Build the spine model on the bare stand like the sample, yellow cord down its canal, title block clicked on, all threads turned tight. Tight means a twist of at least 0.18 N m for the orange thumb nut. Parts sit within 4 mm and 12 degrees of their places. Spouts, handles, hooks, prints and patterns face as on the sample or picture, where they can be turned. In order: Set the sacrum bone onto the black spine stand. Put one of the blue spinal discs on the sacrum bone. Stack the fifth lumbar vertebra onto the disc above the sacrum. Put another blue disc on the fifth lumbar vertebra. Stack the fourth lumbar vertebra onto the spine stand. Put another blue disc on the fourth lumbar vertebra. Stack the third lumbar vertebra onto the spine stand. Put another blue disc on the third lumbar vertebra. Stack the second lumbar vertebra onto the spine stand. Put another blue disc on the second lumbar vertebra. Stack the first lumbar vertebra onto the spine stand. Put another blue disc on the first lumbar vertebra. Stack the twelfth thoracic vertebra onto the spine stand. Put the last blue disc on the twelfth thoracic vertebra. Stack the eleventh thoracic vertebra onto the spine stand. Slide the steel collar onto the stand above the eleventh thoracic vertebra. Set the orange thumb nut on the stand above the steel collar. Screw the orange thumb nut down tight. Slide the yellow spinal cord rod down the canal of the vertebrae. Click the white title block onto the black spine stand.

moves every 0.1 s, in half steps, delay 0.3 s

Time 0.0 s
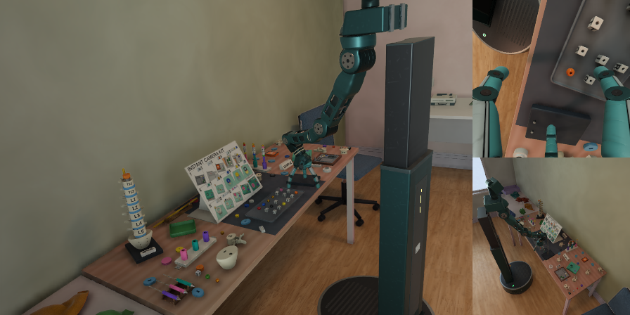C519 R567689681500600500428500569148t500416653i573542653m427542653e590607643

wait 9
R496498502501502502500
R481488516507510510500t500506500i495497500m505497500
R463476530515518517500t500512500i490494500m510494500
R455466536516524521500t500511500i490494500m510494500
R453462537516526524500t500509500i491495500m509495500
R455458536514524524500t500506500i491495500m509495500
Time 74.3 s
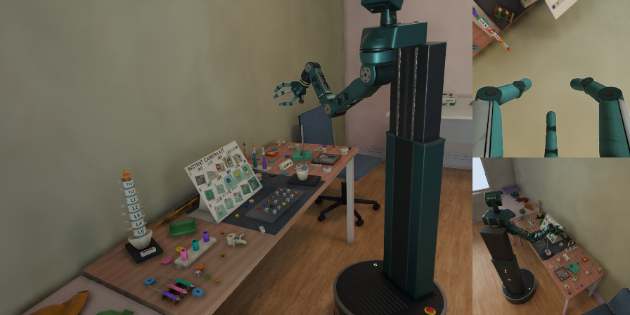C519 R548588748409532525464407488073t500455652i539522652m461522652e612597686

R484536488467520510500
R484534488468520509500
R484534488467520507500
R486532489467518507500
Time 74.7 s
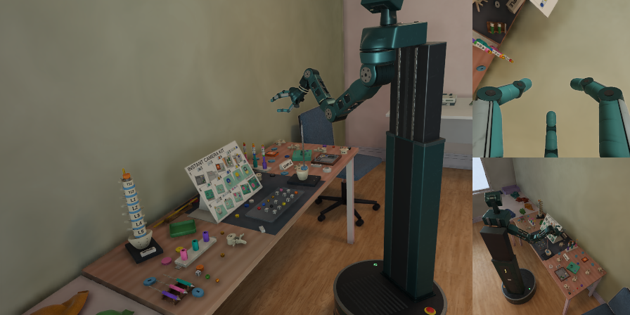C519 R545595746410530531473405514073t500455652i539522652m461522652e612602683

R486532489468518506500
R486534489469520504500
R484532488468520503500
R484532488468520503500
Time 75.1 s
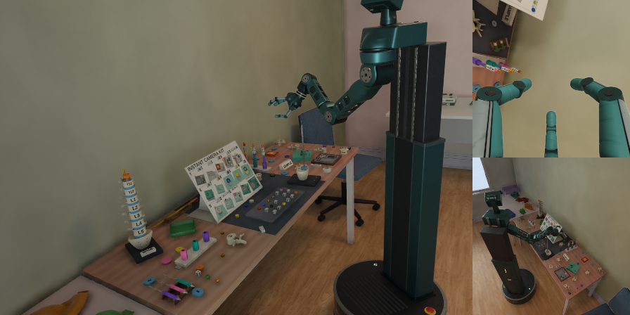C519 R542602744413533536482410539073t500455652i539522652m461522652e611604680

R489522492476514502500
R495510496
R500500500497500500500
hold
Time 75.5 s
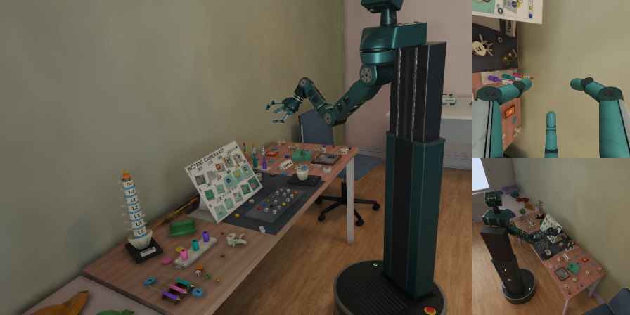C519 R539609742418540540491421560073t500455652i539522652m461522652e609606678

Rt500495500i505503500m503498500
Ri507504500m503498501
Ri507504500
Ri506503500m503498501
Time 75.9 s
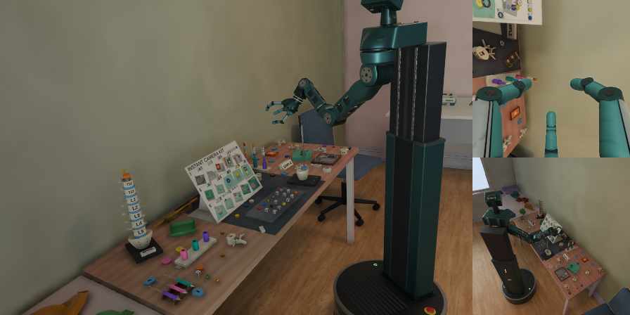C519 R538610741418541540492422563073t500455652i539522652m461522652e609606678

Rm504498501
Rm504498500
Rm505497500
Rm505497500
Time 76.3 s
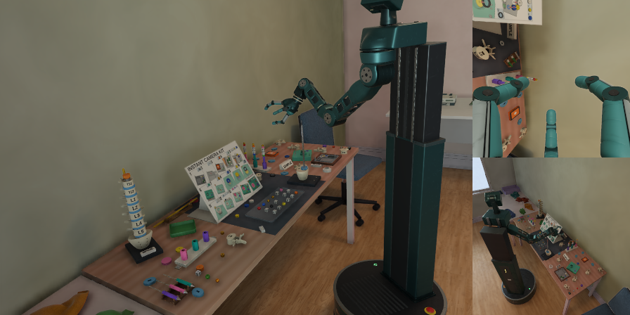C519 R538610741418541540492422563080t500450652i547527652m465520653e609606678

Rm505497500
Rm505497499
Rm505497499
Rm505497499
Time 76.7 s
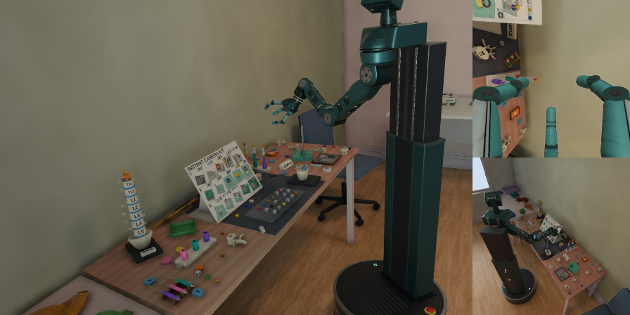C519 R538610741418541540492422562076t500450652i548528652m471517653e609606678

hold
hold
B504500497
B513500491
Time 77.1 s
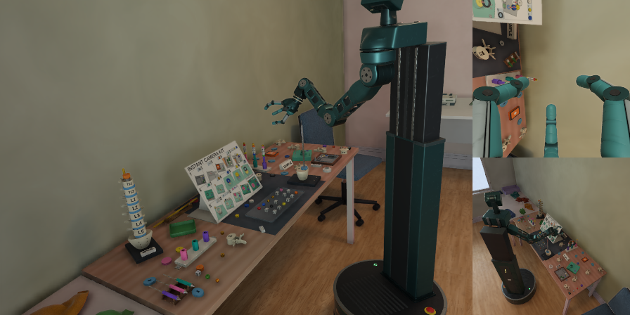C519 R538610741418541540492422562072t500450652i548528652m476514653e609606678

B525500481
B537499472
R491504499 B547498464
B556498459
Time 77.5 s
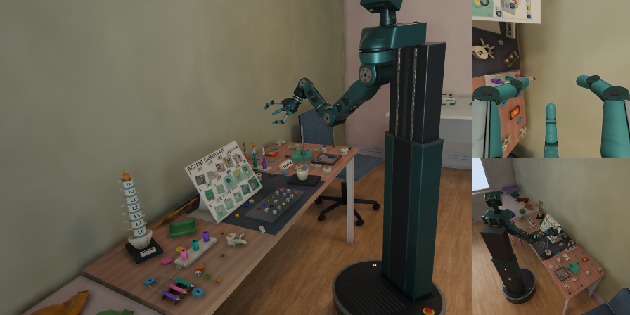C519 R538610742418540541493422563071t500450652i548528652m478513652e608606678

B562498456
R499500502 B566497452
B568497448
B568497449
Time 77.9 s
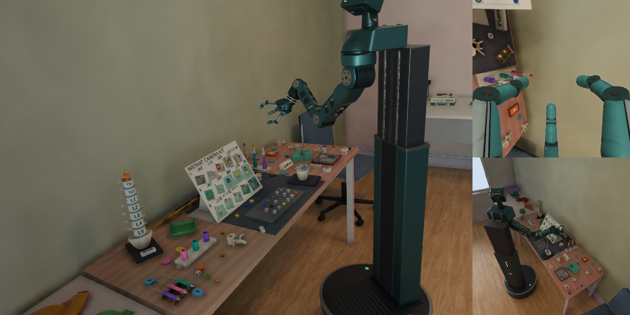C519 R531610749423541550500422563071t500450652i548528652m478513652e596606677

B566497452
B561497455
B554498461
B546498468
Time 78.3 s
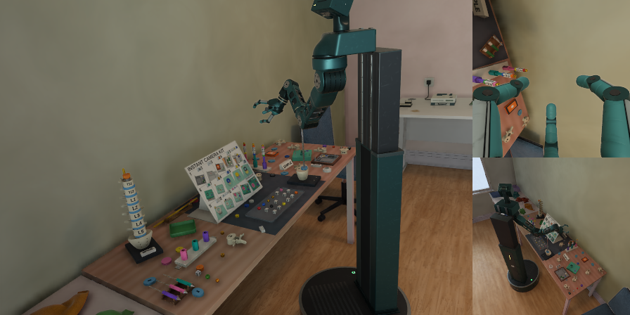C519 R523610759431541560509422562071t500450652i548528652m478513652e577606678

R504498499 B536499474
B524499482
R502498499 B512499492
R505498497
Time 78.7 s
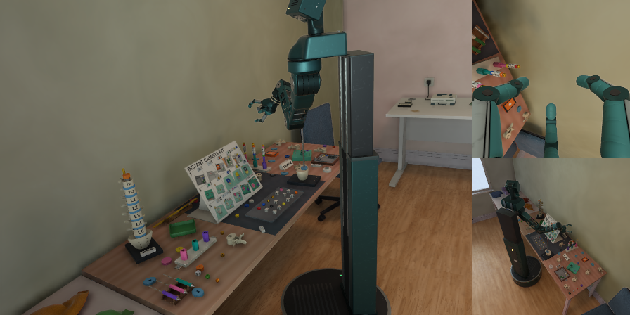C519 R517610767439541568516422561071t500450652i548528652m478513652e561606681

hold
hold
hold
hold
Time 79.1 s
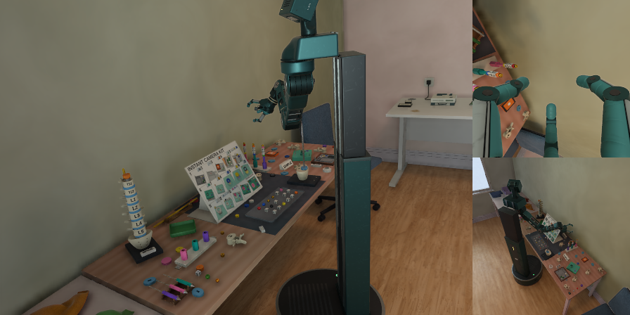C519 R516610769440541569517422561071t500450652i548528652m478513652e556606683

hold
hold
hold
B500500500
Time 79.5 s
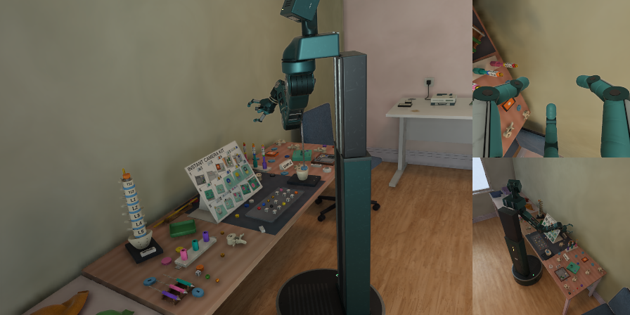C519 R516610769440541569517422561071t500450652i548528652m478513652e557606683

R500510500e500510500
R498526500e500526500
R498542500e500540500
R500550500e500548498
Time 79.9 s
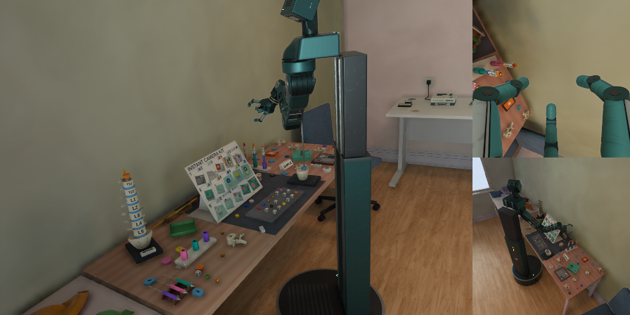C519 R517610769440541569517422561071t500450652i548528652m478513652e557606683

R500556500e501550496
R500552500e500548498
R500546500e500546500
R500544498e500546500
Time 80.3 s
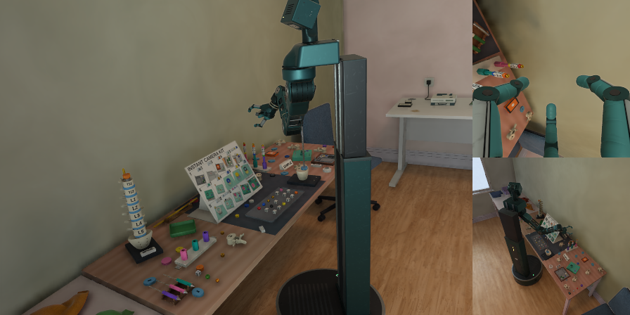C519 R516619769440541569517422561071t500450652i548528652m478513652e557613682

R500542498e500544500
R500542500e500542500
R500540500e500542500
R500534500e500540502
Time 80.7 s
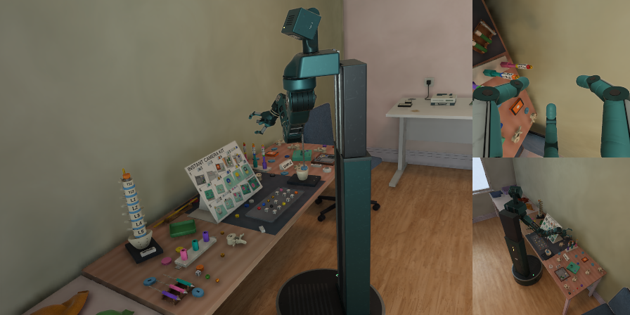C519 R516629769440541569517422561071t500450652i548528652m478513652e557623682

R500522500e501530504
hold
hold
hold
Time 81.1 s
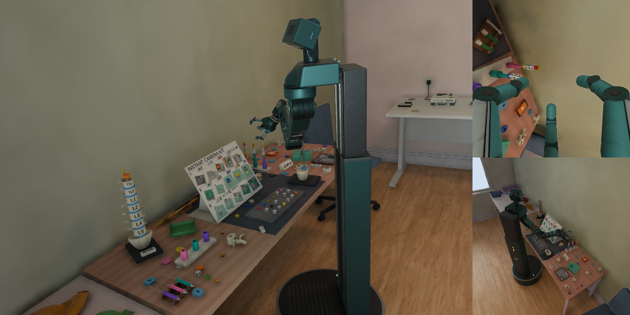C519 R516637769440541569517422561071t500450652i548528652m478513652e557632682

hold
hold
R498506491490508506500
R496510484480518513500
R492510482475522516500
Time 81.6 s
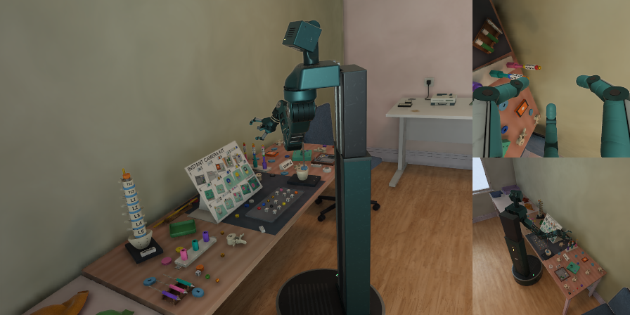C519 R516637769440541569517422561071t500450652i548528652m478513652e557633683

R492510482475522516500
R494510482474520514500
R496512483474520514500
R494512482472520513500
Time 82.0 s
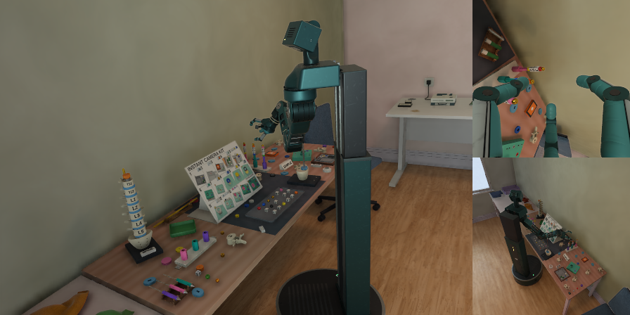C519 R516639766444544570529431567071t500450652i548528652m478513652e556635681

R495512480472520513500
R494510482472518513500
R494510482472518513500
R494510482470518513500
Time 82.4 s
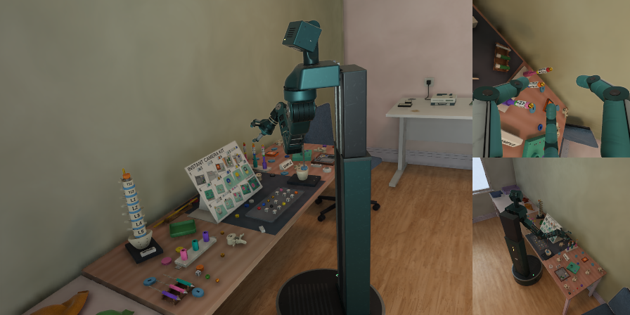C519 R515642763450552569546449573071t500450652i548528652m478513652e556637679

R494510482468516510500
R494512482468516510500
R496512484468516510500
R496518483468516510500
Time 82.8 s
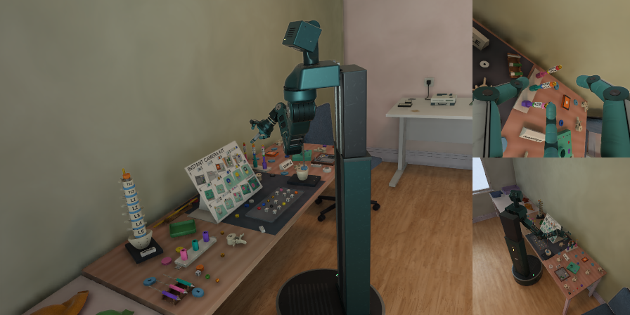C519 R514644759453562563559469574071t500450652i548528652m478513652e555637679

R496524483470516511500
R495534480470516511500
R495540480470518511500
R497544481470518511500
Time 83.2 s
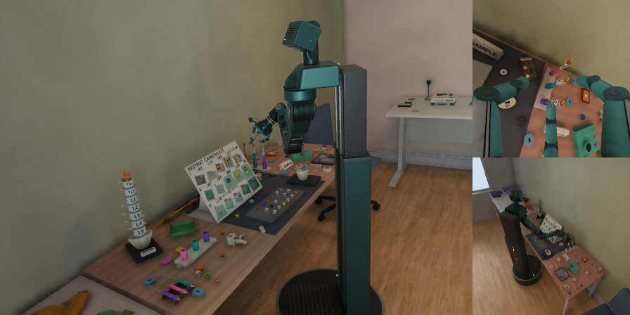C519 R513647755455572553570491571071t500450652i548528652m478513652e555637679

R497546479470518511500
R497546479470518511500
R497546479470518511500
R497546481470520511500
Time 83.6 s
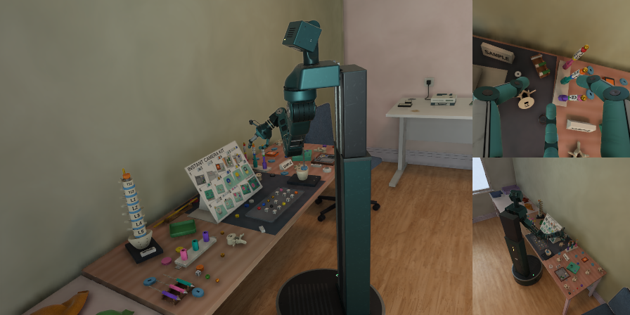C519 R512655750455579543578511562071t500450652i548528652m478513652e556639677

R497546481470520511500
R497546481472518511500
R497546479472518511500
R497546479470518511500
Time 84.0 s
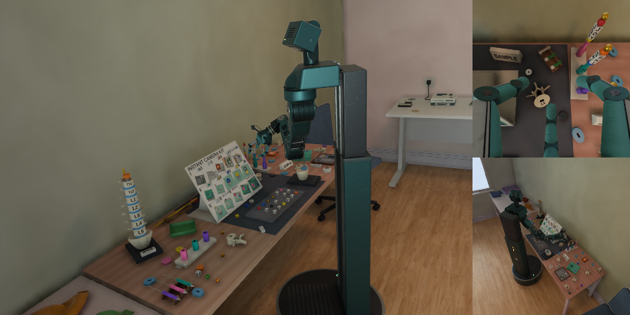C519 R511665746454583531584529546071t500450652i548528652m478513652e556642673

R495546480470518511500
R497546481470518511500
R497542481473518510500
R499528487482512506500
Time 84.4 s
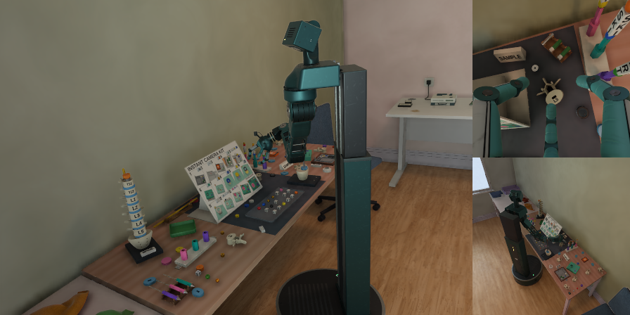C519 R510674741450585520586544527071t500450652i548528652m478513652e557645670

R500510494
hold
hold
R493516494502496500500
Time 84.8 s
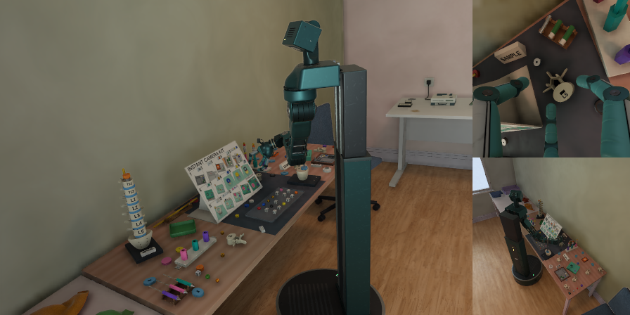C519 R509683737447584510585553508071t500450652i548528652m478513652e558647667

R487534486500494500500
R487544486500494500500
R492542492500494500500
R497540495
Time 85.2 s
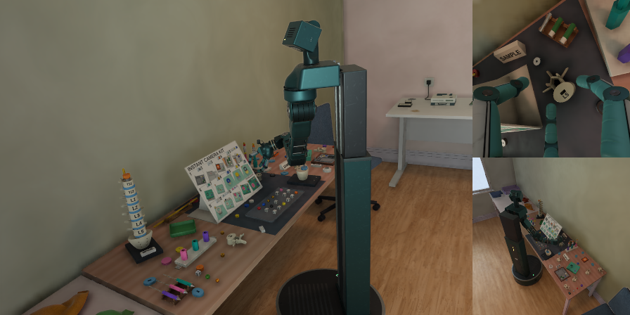C519 R509684737446584510584553509071t500450652i548528652m478513652e558648667

R500536498
R500530500
R500522500
R500512500
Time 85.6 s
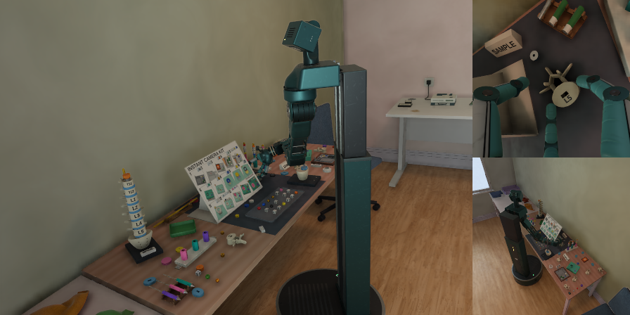C519 R507694735446584507584553512071t500450652i548528652m478513652e557648667

hold
hold
hold
Ri494497500m505497500
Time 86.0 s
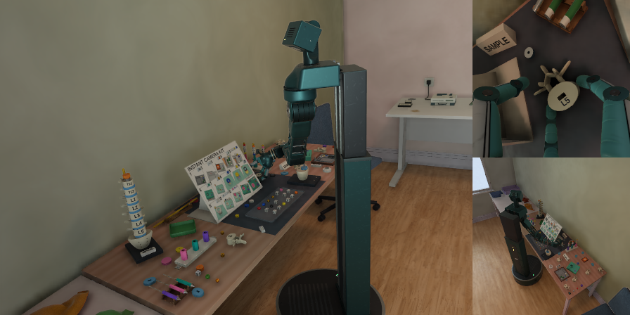C519 R507698735446584508584553512071t500450652i548528652m478513652e557647667

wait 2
Ri492495500m507496499
Ri489493499m509495498
Ri485492499m511493497
Ri483490498m513493496
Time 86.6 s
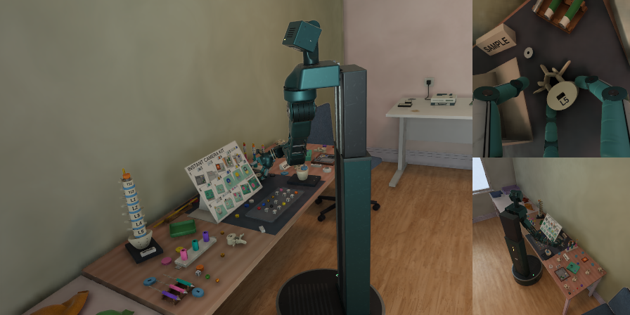C519 R507698735446584508584553512068t500450652i546526653m480512653e557647668

Ri481489497m513492494
Rm513492493
hold
hold
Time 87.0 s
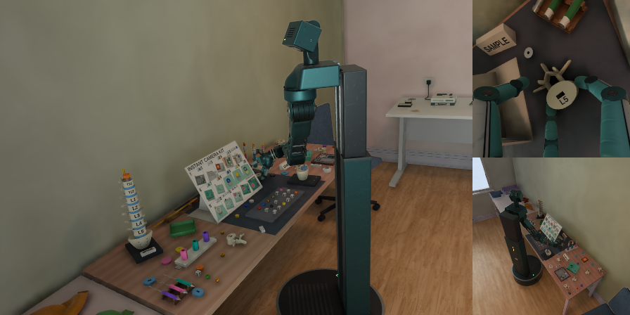C519 R507697735446584508584553512066t500450652i545526653m482511654e557647667

R500480500
R500456502
R500428502
R500410502500502500500
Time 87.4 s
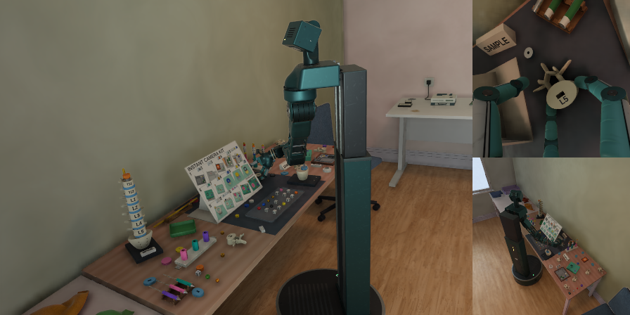C519 R507698735446584508584553512065t500450652i545526653m482510654e557647668

R500396502
R500390500
R500388500
R500390500
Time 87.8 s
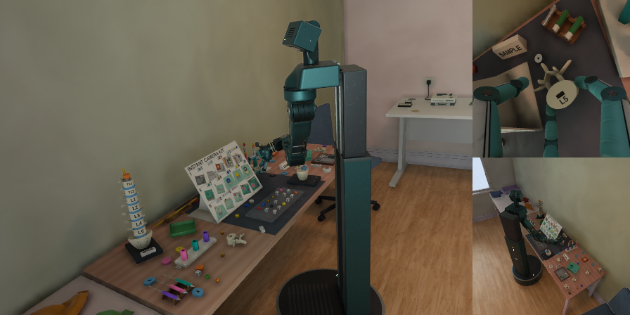C519 R507687735446584508584553512065t500450652i545526653m482510654e557648667

R500390500
R499390498
R492392492502498500500
R482396481
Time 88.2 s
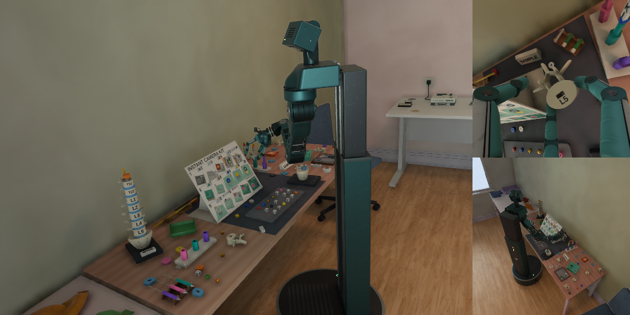C519 R507662735446584508584553511065t500450652i545526653m482510654e557645670

R466408464502498499500
R449420448504500499500
R440432435506498500500
R437436430508498502500
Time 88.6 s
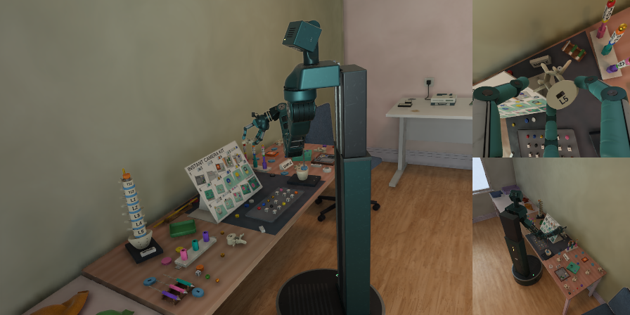C519 R506639733446584509584553512065t500450652i545526653m482510654e555639677

R437438432506498501500
R439438433506498501500
R439438433506498500500
R437440432506498500500
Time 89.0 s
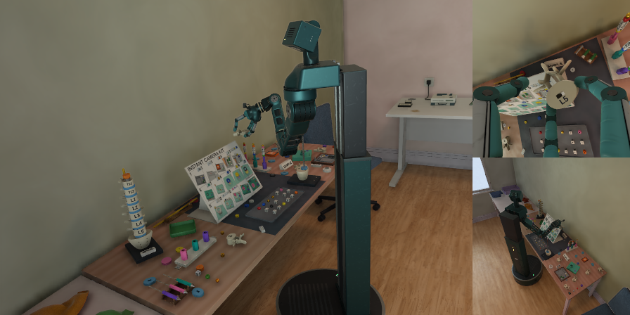C519 R494624721447584512584552515065t500450652i545526653m482510654e548637678

R435438432506498501500
R437438432506498501500
R439438433508498502500
R441438433508498502500
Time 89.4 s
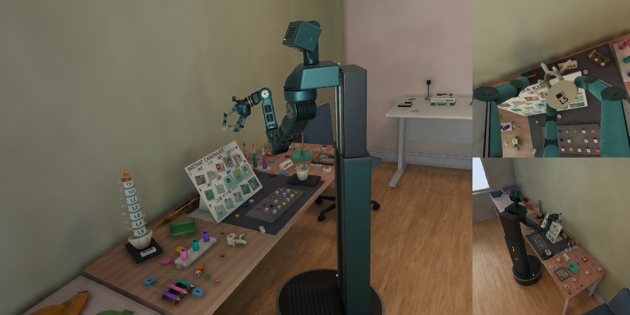C519 R481611707447583515584551519065t500450652i545526653m482510654e536633678

R446444439506500501500
R453454449504500501500
R473472468
hold
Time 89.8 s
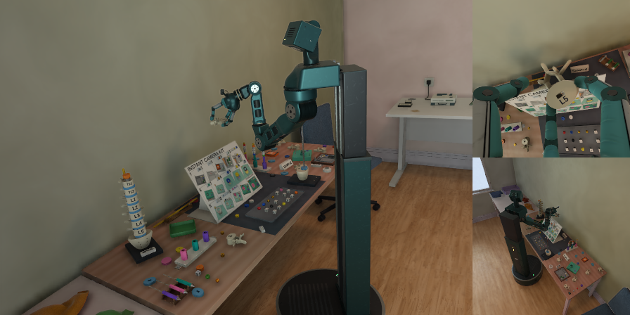C519 R468599693445582519583551522065t500450652i545526653m482510654e521625677

hold
hold
R500500500
hold
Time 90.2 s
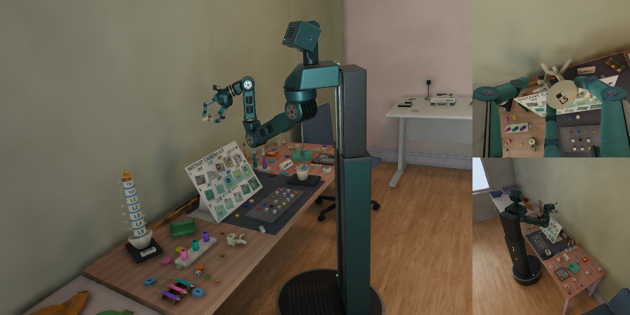C519 R462592686445581520583550523065t500450652i545526653m482510654e512620675

hold
R498500500
hold
hold
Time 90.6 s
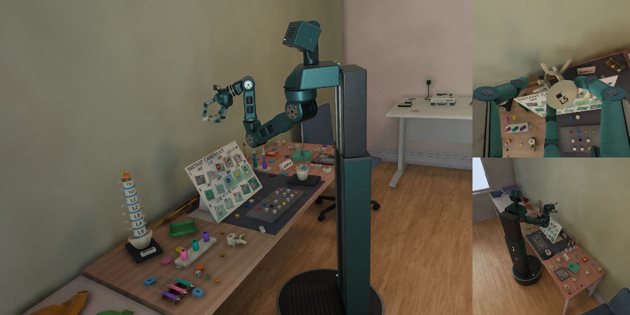C519 R462592686445581520583551523065t500450652i545526653m482510654e512620675

hold
B498500499
B491500496
B480500492
R506498500502500500500 B469500487
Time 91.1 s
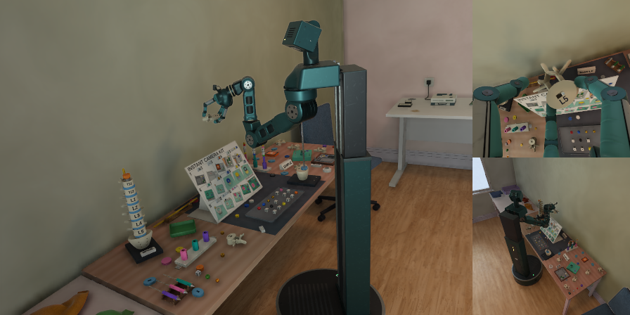C519 R462592686445581520583551523065t500450652i545526653m482510654e512620674

B459501483
B450501479
B443501477
R504498501 B437501476
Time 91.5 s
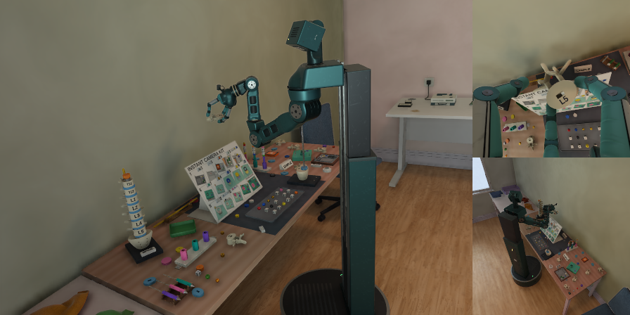C519 R469593688446581521584550522065t500450652i545526653m482510654e520620675

B433502473
B430502471
B429502472
B430502473
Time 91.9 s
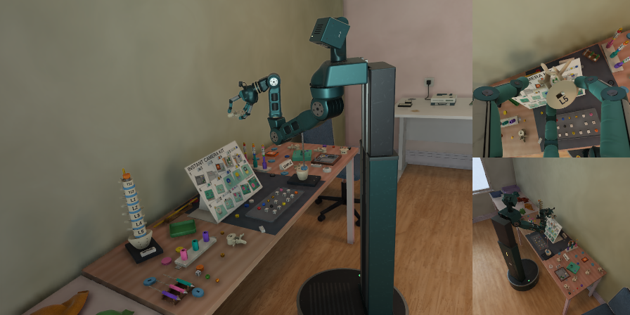C519 R497593693447581525585550516065t500450652i545526653m482510654e547620676

B433502473
B436502475
B442501478
B449501481
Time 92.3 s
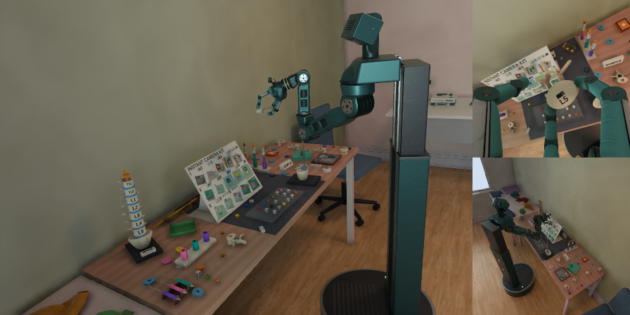C519 R534592696449581529586550509065t500450652i545526653m482510654e581620675

B458501483
R494502498 B467501487
B477500492
R494502500 B488500497
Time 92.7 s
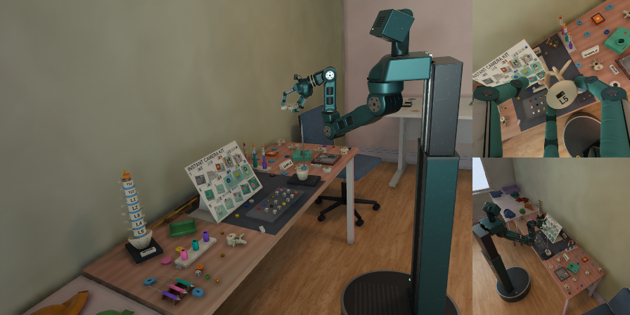C519 R564592696451581533586551504065t500450652i545526653m482510654e609620672

hold
hold
hold
hold
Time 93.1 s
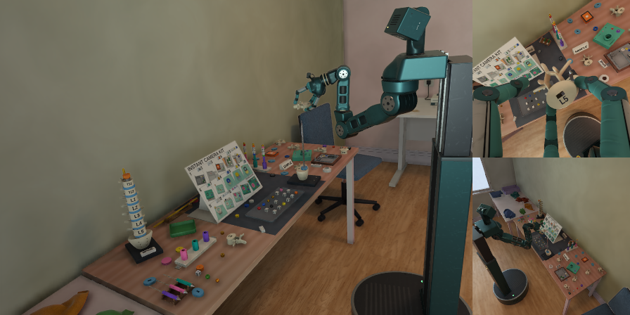C519 R577592695452581534586551501065t500450652i545526653m482510654e621620670

hold
hold
hold
hold
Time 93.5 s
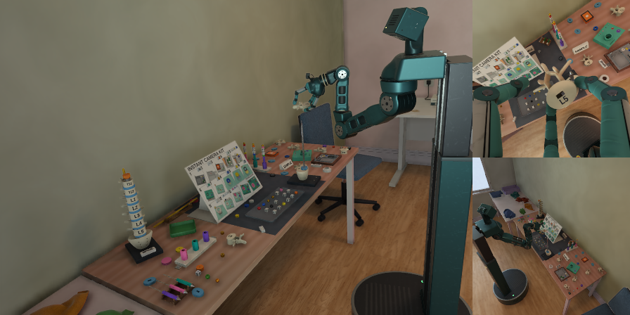C519 R576593695452581534586550501065t500450652i545526653m482510654e621620671

R478512526494502502500
R459526552488504504500
R445536571482506504500
R443538573482506504500
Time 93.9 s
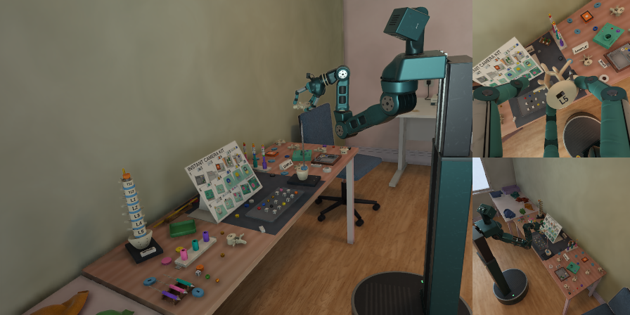C519 R576592695452581534586550501065t500450652i545526653m482510654e621620671

R447536569486506504500
R457532556490506504500
R474518532494504504500
hold
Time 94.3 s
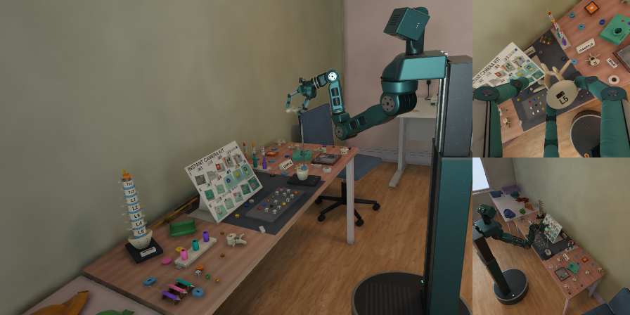C519 R566599707452583526585552492065t500450652i545526653m482510654e620621669

hold
R502500500
R504500498
R522502490
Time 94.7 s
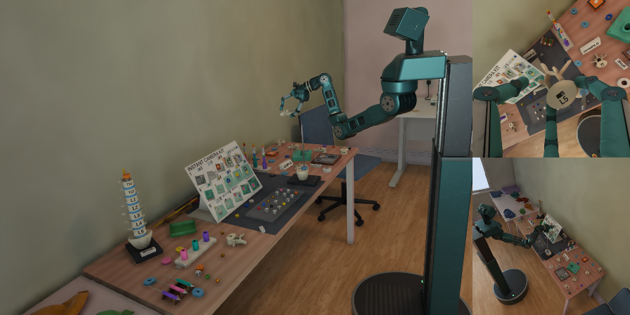C519 R560603715451584523584553487065t500450652i545526653m482510654e619621669

R540504480502500502500
R546506478
R538508482
R526510488
